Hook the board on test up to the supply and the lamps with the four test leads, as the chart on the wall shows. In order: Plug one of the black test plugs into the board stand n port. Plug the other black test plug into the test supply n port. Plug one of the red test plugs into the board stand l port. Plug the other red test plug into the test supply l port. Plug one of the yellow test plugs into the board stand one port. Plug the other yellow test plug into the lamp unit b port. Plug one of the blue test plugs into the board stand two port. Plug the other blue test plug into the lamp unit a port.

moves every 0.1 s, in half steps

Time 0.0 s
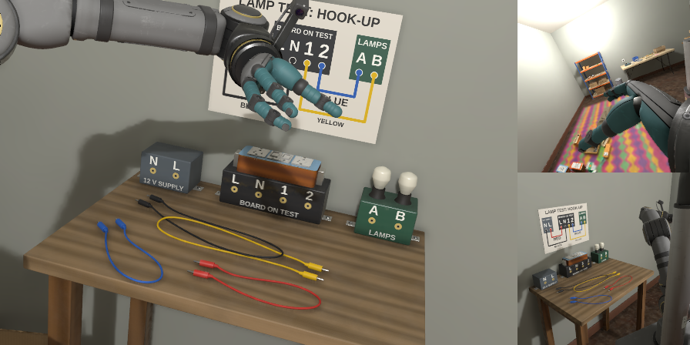C521 R518538400575532442442490419081t513490603i518589604m503590605e428532417

R504502499
Rm500499500
Ri498500500m500484499
Ri496500500m500463488
Ri496500500m501452468
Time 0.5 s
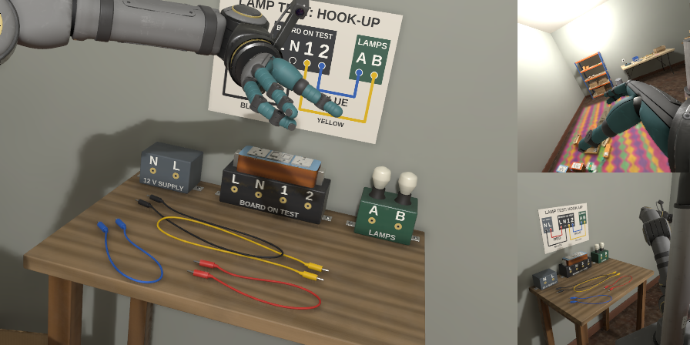C521 R519538400575532442442490419079t513490603i516589604m503573604e428532417

Ri497500500m502463463
Rm502483472
hold
Rm500498494
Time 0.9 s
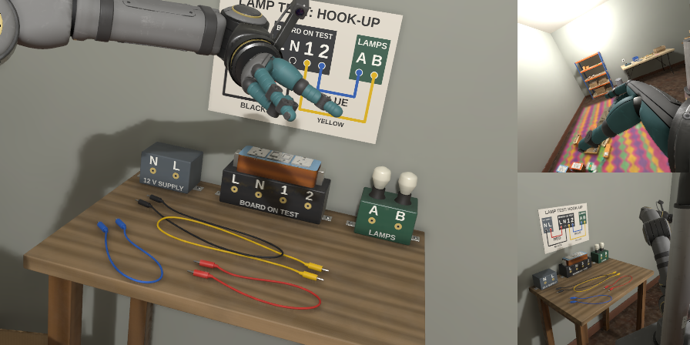C521 R519538400575532442442490419061t513489603i513589604m505537567e428532417

Rm500500496
R506504503499498501500
R517508512494490506500
R535516533487474513500m500500499
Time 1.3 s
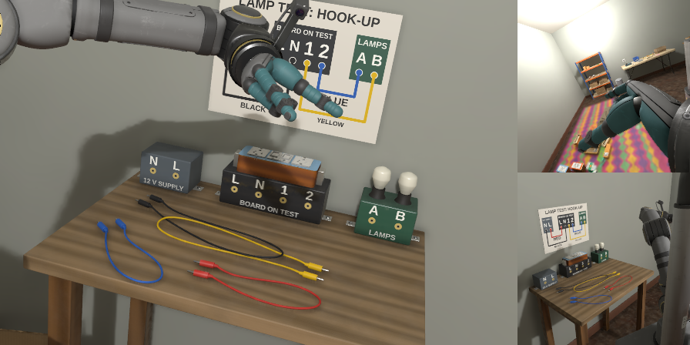C521 R519538400576532443443489419061t513489603i513589604m505537563e428532417

R558526563476452521500
R578542603461428532500e486496503
R587564653447404543500e484494501
R582590705431382553500e483494500
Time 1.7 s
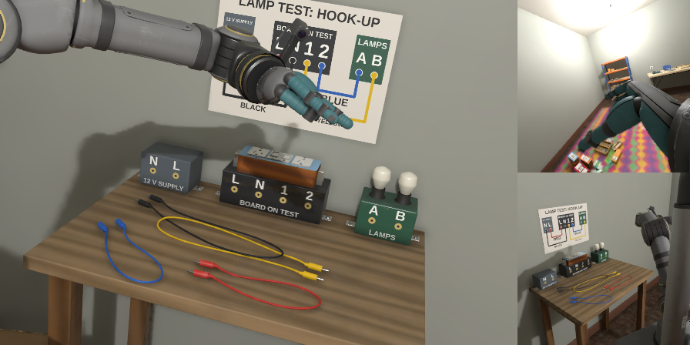C521 R529543413585535462473468409061t513489603i513589604m505537562e427533418

R556624761417362561500e480494503
R507662808403344564500e479494504
R436702839392328566500e479494504
R346732844389316563500e477494502
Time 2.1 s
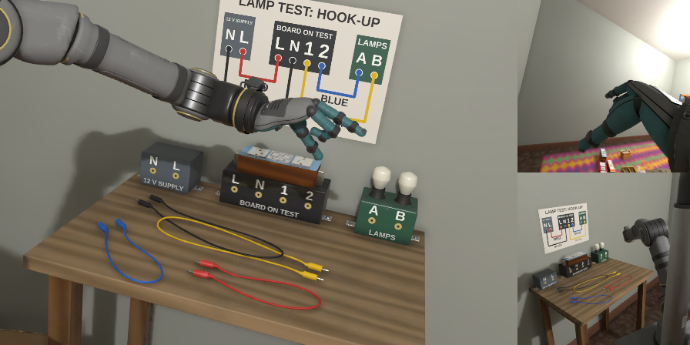C521 R534565458581558506551435444061t513489603i513589604m505537562e426533419

R282734809416320562500e477494500
R269704738455348566500e486496497
R288664661486382578500e496496496
R316628598499412582500e504498496
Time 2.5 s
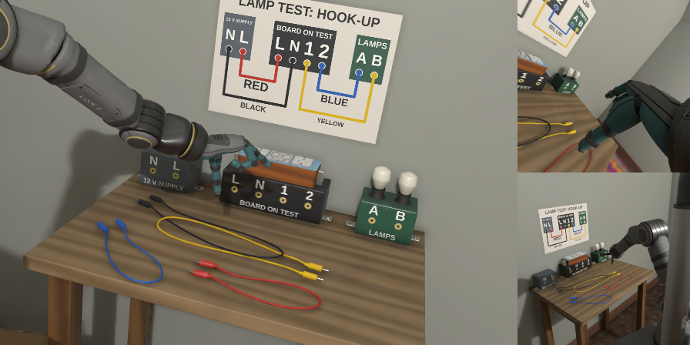C521 R501599501537586534584453528061t513489603i513589604m505537562e424532420

R335600560502430582500
R350576535502444574500
R371556519500454564500e504502499
R398540507499466551500e503502500
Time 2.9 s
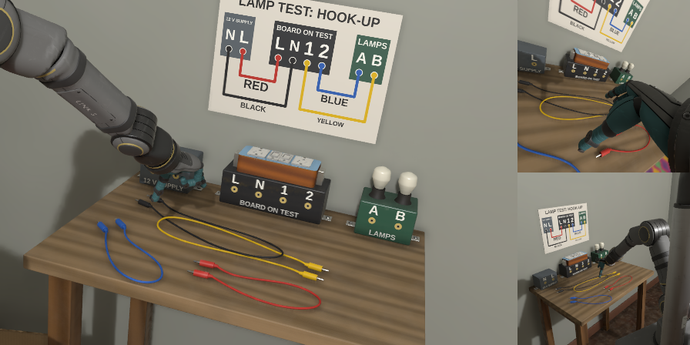C521 R475612509488591539582486556061t513489603i513589604m505537562e425532419

R429528499498476535500
R460516497498486521500
hold
hold
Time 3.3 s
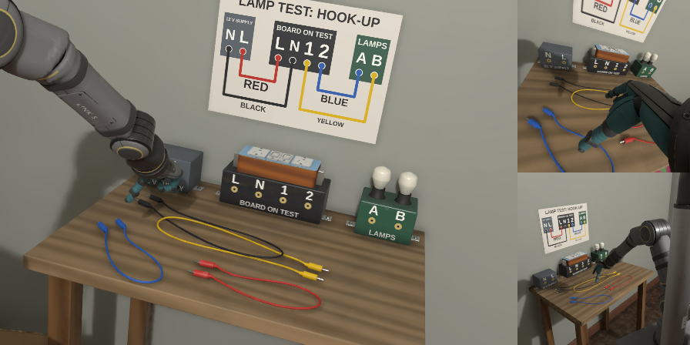C521 R466615510471589536577499564061t513489603i513589604m505537562e426532418

hold
hold
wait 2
R504506496
R504508496
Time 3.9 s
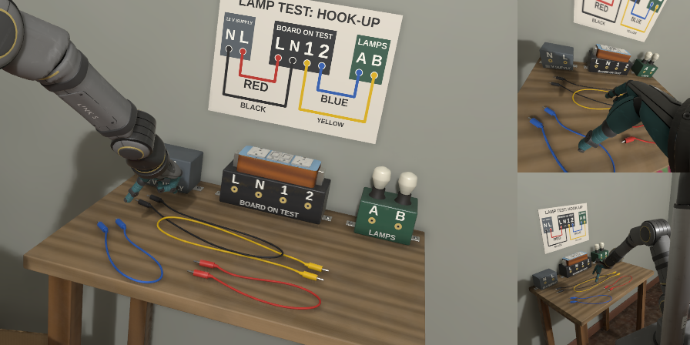C521 R466615510470588536576500564061t513489603i513589604m505537562e426532418

hold
hold
hold
hold
B503499502
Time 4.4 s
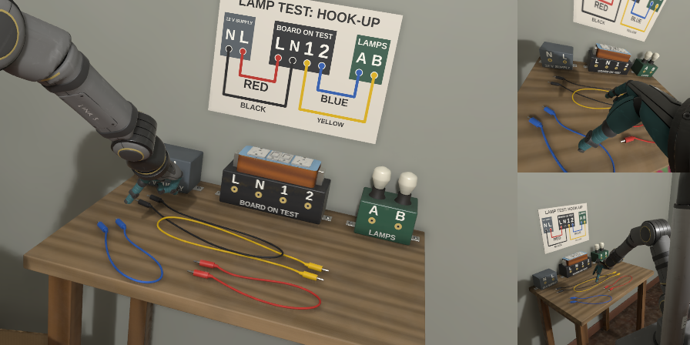C521 R466616509470588536577500564061t513489603i513589604m505537562e427533418

B510496508
B522492517
B534487526
B545484534
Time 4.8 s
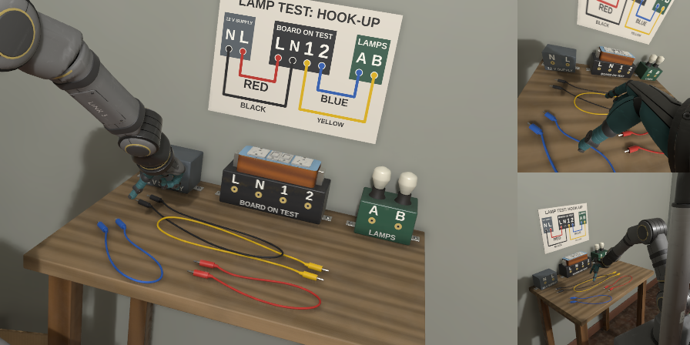C521 R467616516469588535574499567061t513489603i513589604m505537562e432533424

B554481540
B560479545
B564478548
B566478550
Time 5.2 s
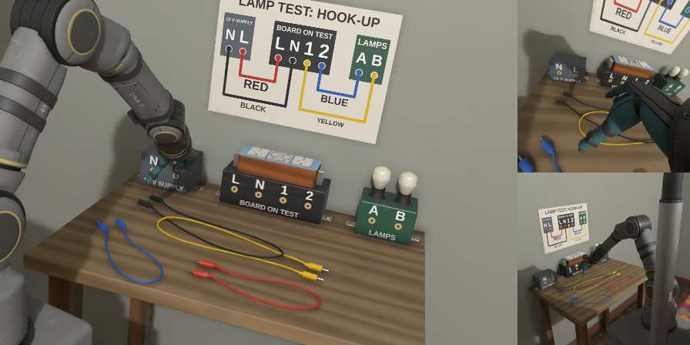C521 R469616539465588531565500576061t513489603i513589604m505537562e445533443

B566478550
B562479547
B556481542
B548483536
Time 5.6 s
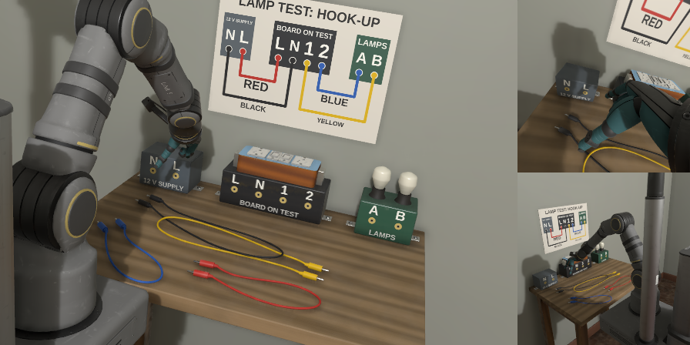C521 R469616563461588526555500584061t513489603i513589604m505537562e457533465

B539486529
B527490521
B514495511
hold
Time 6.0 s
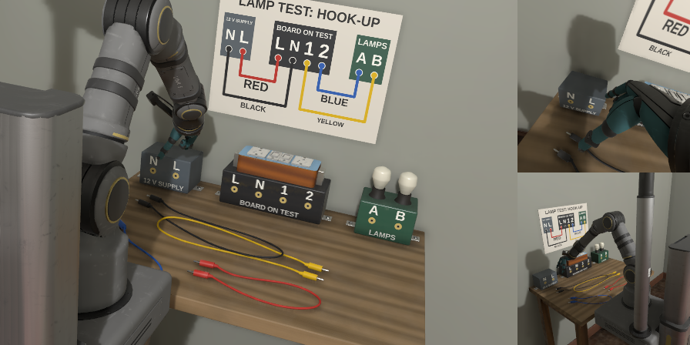C521 R467616575459588523549500587061t513489603i513589604m505537562e462533476

hold
hold
hold
hold
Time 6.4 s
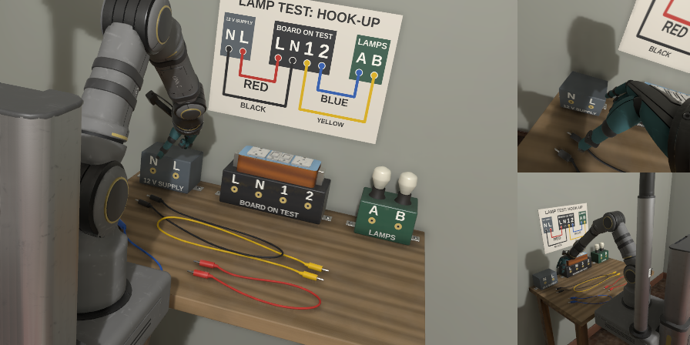C521 R467616574459588523549500587061t513489603i513589604m505537562e462533475

hold
R497524491t500503501i500497501
R492542483500502500500t500508501i500492501
R489554477499504501500t500511497i500489496
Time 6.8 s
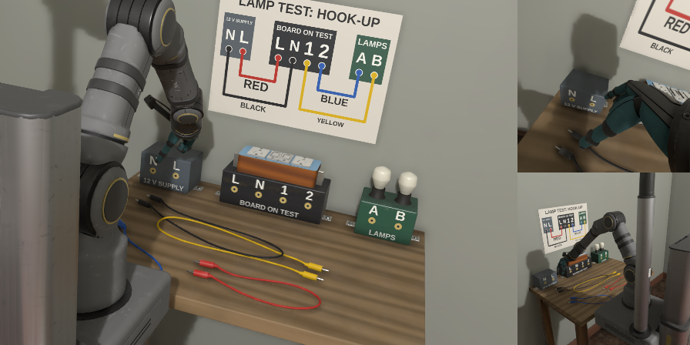C521 R466619573460588524550499587053t513494604i513583605m505537562e463533476

R488562473496506501500t500512492i500488490e566518500
R489554477496508501500t500511488i500488487e592528494
R490544481499508501500t500510488i500490490e598534492
R493534484500508503500t500512493i500490495e581534494
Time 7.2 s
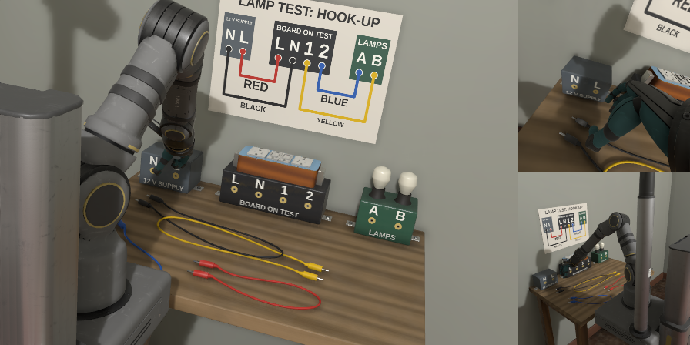C521 R464627570460589523553501585031t513509593i513567592m505537562e476536475

R489538483500510503500t501511497i501490499
R485554479499512504500t501509499i501495500
R482562479497512503500t501503499i501495500
R483560483499510501500
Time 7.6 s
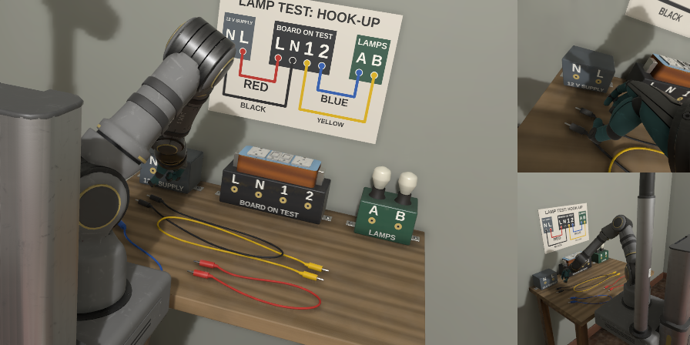C521 R462635567460588525558503581018t514518591i514560592m505537562e486542475

R486548488499508501500t500499500
Rt500501500
Rt500503500
Rt500501499i500497499
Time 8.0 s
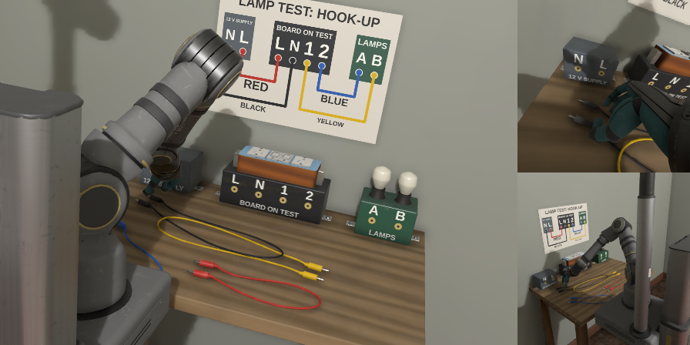C521 R460639566461588526560504580016t514519590i514558592m505537562e489546477

Rt500501500i500499500
Rt500501500i500498500
Ri500501500
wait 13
R494518500500496500500
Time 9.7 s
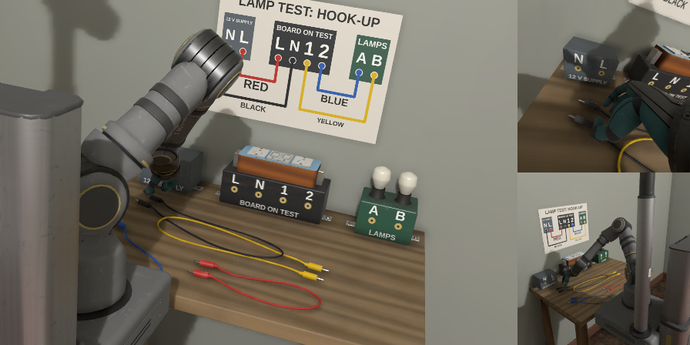C521 R460639566461588526560504580014t514521590i514558591m505537562e489546477

R484534501500494500500
R480548503500490500500
R482550501501490501500
R487544501501488501500
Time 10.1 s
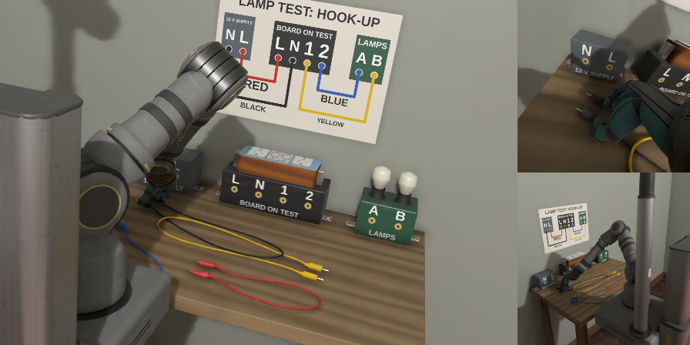C521 R457646566460588524556504583014t514521590i514558591m505537562e491551480

R492534500501488501500
R497524500
R500516500
R500510500
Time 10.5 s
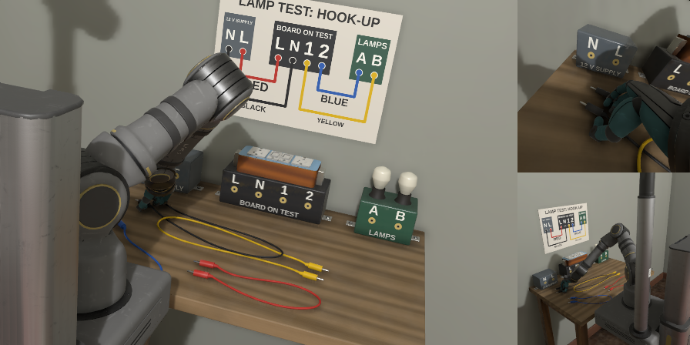C521 R456649566458588522553503585014t514521590i514558591m505537562e494555481

R499508501
R494506503
R491506506
R490506507i499501501
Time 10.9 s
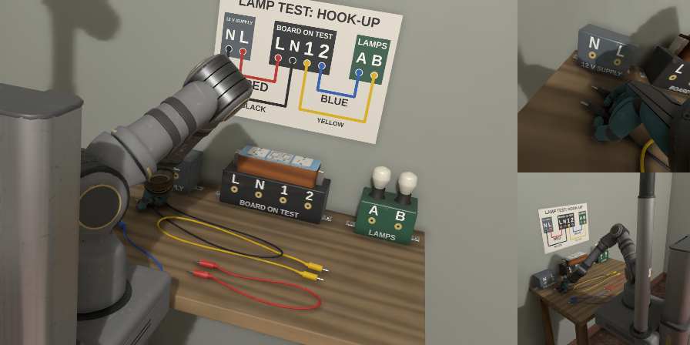C521 R456649567458588523553503585014t514521590i515557591m505537562e493556482

R490506507e491506514
Ri499501502e493508513
hold
Ri499502502
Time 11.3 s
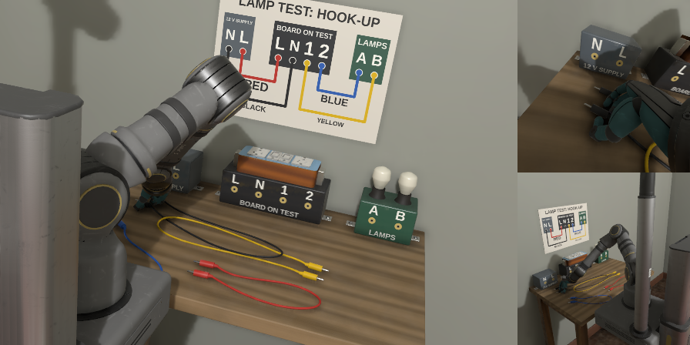C521 R454649568458588523553503585014t514521590i514557591m505537562e493556482

R500506500
hold
R500506500
hold
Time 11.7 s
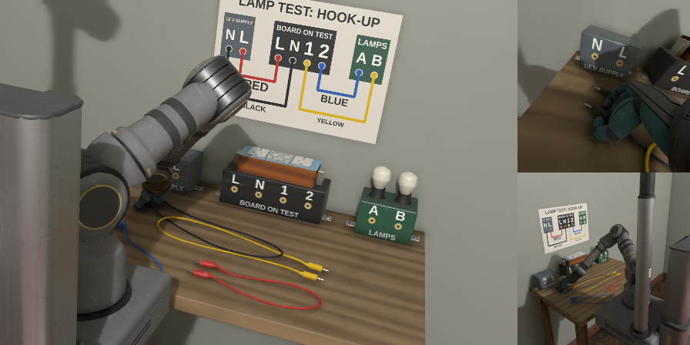C521 R454649568458588523553503585014t514521590i514557591m505537562e493557482

Ri499503502
hold
Rt501502500i500499501
Rt500505500i500496501
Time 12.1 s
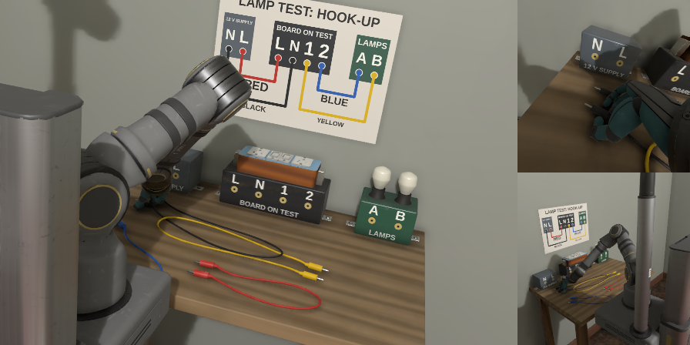C521 R454649568458588523553503585013t514521590i514557591m505537562e493557482

R500508500
Rt500504500i500496500
R501506499i500495500
hold
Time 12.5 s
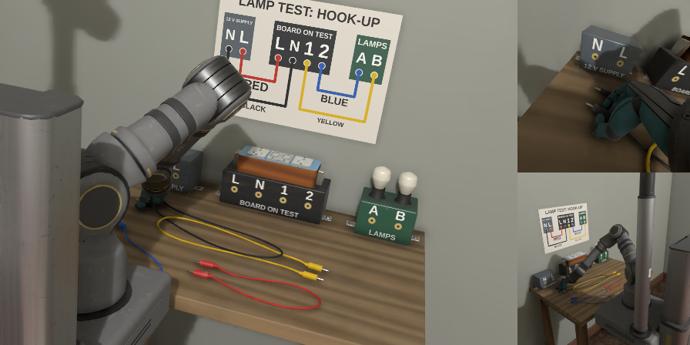C521 R454649568458588523553503585006t514526590i515552591m505537562e493557483

Rt500502500i500496501
Rt500502500i500496501
R501506499t500502500i500496501
Rt500499500i500499500
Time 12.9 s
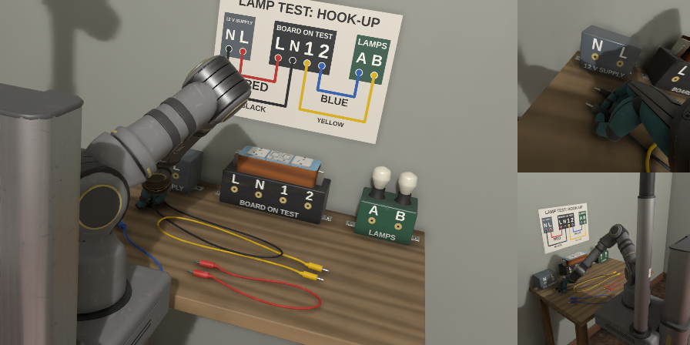C521 R454649568458588523553503585004t514527591i515549592m505537562e493556482

Rt500501498i500498498m500500499
Rt501504497i501496497m500500497
Rt501506497i501495497
Rt501506498i501494498m500500497
